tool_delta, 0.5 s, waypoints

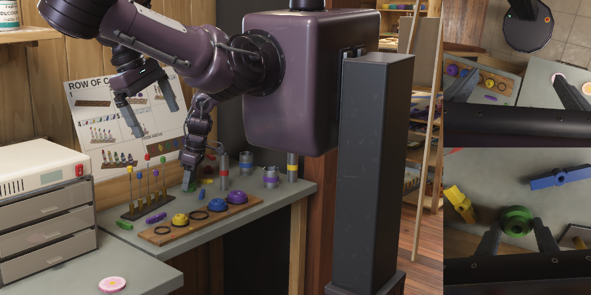R -113 633 1682, -20 98 5, -25 0 -97, 47. L -141 284 1150, 37 93 5, -54 26 -80, 110. Base. Camera 654, 0 29 96, 100 1 0

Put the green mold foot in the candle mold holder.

R507534458498500488491 L500500500 B500500500
